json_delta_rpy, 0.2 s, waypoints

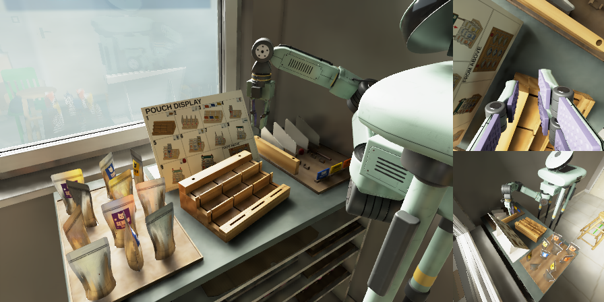R 696 -33 204, 0 0 -100, -87 -49 0, 22. Base. Camera -19 571 585, 74 -48 -48, -55 -84 0

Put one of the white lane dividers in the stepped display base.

{"arm": {"position": {"x": 19.4, "y": -29.2, "z": -10.0}, "rotation": {"roll": 0.0, "pitch": 0.0, "yaw": 16.0}}, "base": {"forward": 0.3, "left": 0.0, "turn_left": 0.0}}
